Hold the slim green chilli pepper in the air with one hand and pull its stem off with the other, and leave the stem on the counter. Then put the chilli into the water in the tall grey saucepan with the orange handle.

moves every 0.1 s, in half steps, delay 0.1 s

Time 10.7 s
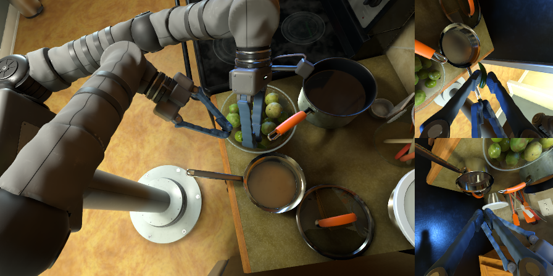C568 R489623299573558463546499589002e438551247 L502622291496575434458438433012e439611370

hold
R501520498505502504500e518518491 L515504511503496495500
R500544496509506513500 L534510527508490488500
R501578489514510522500 L559518548512484479500
R501604485519514531500 L578524564516480475500e494500517
R500622482521516534500 L593528575521476470500e494502517
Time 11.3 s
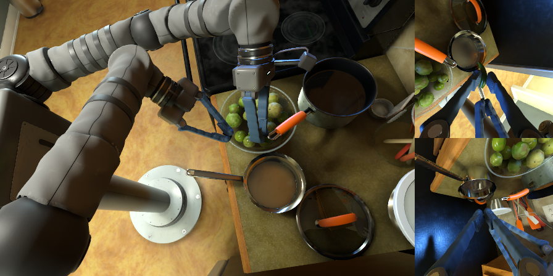C568 R489631298567565463550498587002e442555245 L508624296505577437458444428012e438610371

R500630480522518537500 L601530581523474466500
R503634479521516534500 L603530586523474465500
R508634479519514531500 L603530586523474465500
R517634477514510522500e547602462 L603530586523474465500
R524630474 L601530586523472465500
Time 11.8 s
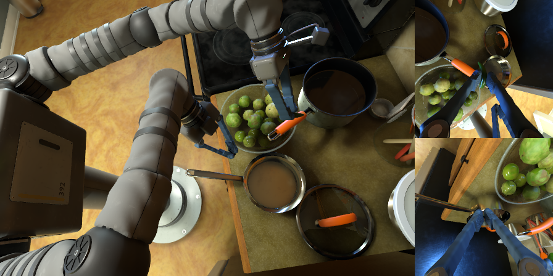C568 R490657294545583467559500581002e454573238 L528630312532582452461465415012e437611374

R526612477 L603528586523472465500
R523592480 L602528588523472465500
R518568484 L603526586523472465500
R515550487501500498510 L601526586523472465500
R511532492 L599528585523474465500
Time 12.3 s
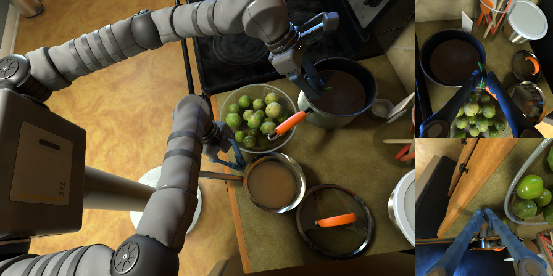C568 R494677290542585468561500579002e459588234 L548636330558577473473487405012e437613375

R506518496 L595526580521474466500e504518486
L581522567518478471500e504508486
L562514551514482476500e504498491
L538508531510490485500
hold
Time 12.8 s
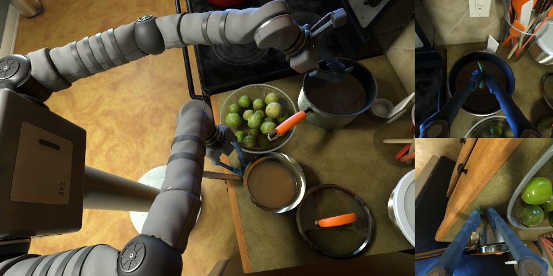C568 R495680289542585468561499579016e460591234 L564640344574567493486504401012e438615372

hold
hold
hold
hold
hold
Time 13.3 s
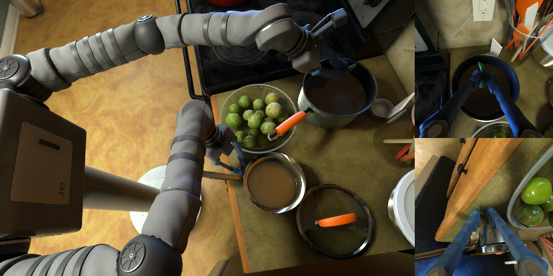C568 R495680289542585468561499579016e460591234 L566640345576565494488506401012e438615372

R493478506 L506520501
R486452511 L515542501
R475416519 L522568500
R469394523e481434507 L525578499
R467394524 L523580498
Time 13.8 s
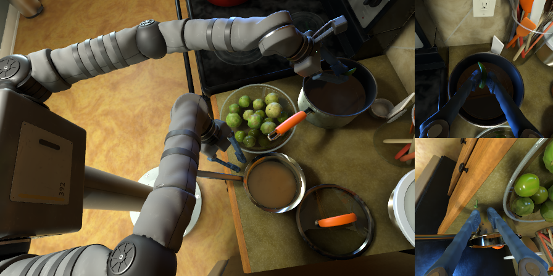C568 R493672291542585469561499579016e459587234 L568647345576565494488506401012e438617369

R473412520499500502500 L520574500
R482444514 L513564500
L509554500500498500518
R496490503 L504534500
L500520500
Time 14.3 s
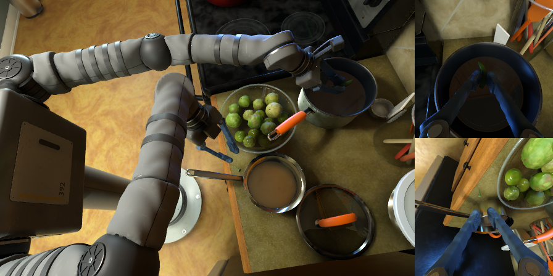C568 R489658294542585468561500580016e456577235 L571661345576565494488505401012e440622363

L500508500
hold
hold
hold
hold
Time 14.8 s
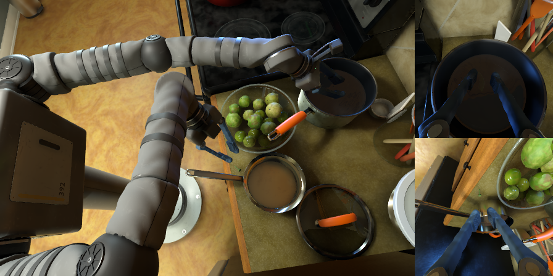C568 R489658294542585468561500580016e456576236 L571662345576565495489506401030e440623362

hold
hold
hold
hold
L494478499500500500530
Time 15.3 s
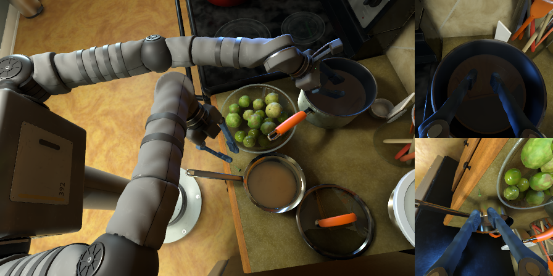C568 R489658294542585468561500580016e456576236 L571662345576565495489506401030e440623362

L487452500
L477414502
L463390503
L442380501
L419386504
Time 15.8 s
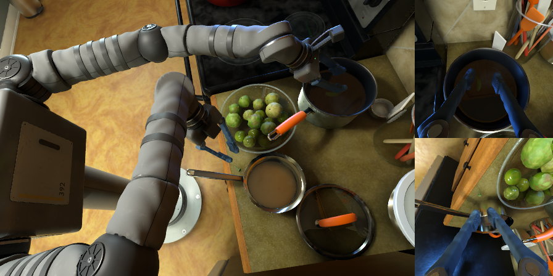C568 R489658294542585468561500580016e456576236 L568649345576565495489506401051e438620368

L395404506
L384422507
L393442507
L412458505
L443476504
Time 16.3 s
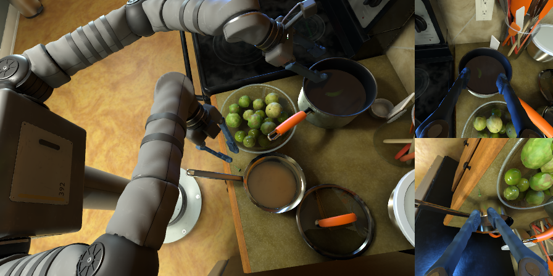C568 R488658294542585468561500580016e456576236 L548631346576564495489506401060e430613388

hold
hold
hold
hold
hold
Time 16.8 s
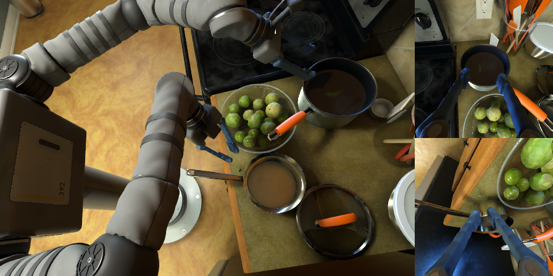C568 R489658294542585468561500580016e456576236 L543629346576565495489506401060e426612393

hold
hold
hold
hold
hold
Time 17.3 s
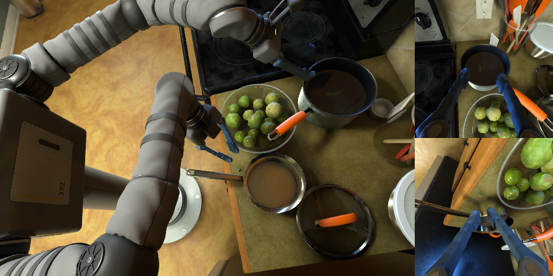C568 R489658294542585468561500580016e456576236 L543629346576565495489505401060e426612393

hold
hold
hold
hold
hold
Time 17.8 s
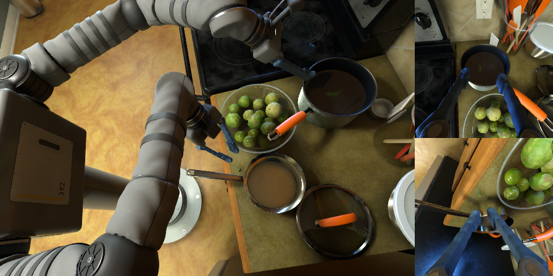C568 R489658294542585468561500580016e456576236 L543629346576565495489505401060e426612393

done
